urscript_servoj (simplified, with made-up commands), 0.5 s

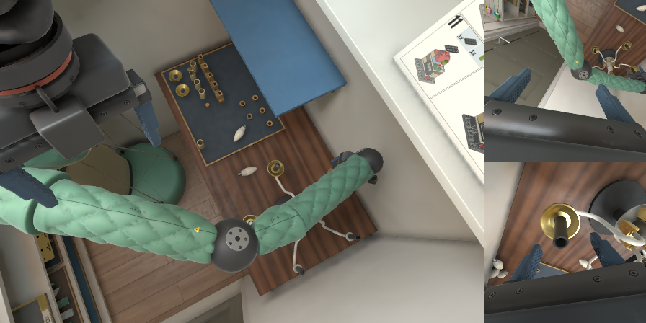R joints 83 24 -105 52 103 -78 -131, 991 -239 219, -17 6 -98, -40 -92 1, 81. L joints 124 1 -71 91 126 -89 43, 465 -316 932, -6 -28 -96, 83 51 -20, 110. Torso joints 916. Base. Camera 601 -399 1215, 5 24 -97, 99 -11 2
right: servoj([1.4434, 0.4248, -1.8402, 0.9041, 1.8023, -1.3619, -2.2892])
right: rq_move(68)
left: servoj([2.1685, 0.0221, -1.2402, 1.5833, 2.1937, -1.5540, 0.7565])
left: rq_move(0)
set_torso([0.916])
set_base([0.000, 0.000, 0.0000])

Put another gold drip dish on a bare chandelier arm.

right: servoj([1.5449, 0.5869, -1.8968, 1.3935, 1.7675, -1.3069, -1.7850])
left: servoj([2.1673, 0.0241, -1.2404, 1.5831, 2.1937, -1.5549, 0.7542])
set_base([0.000, 0.000, 0.0004])
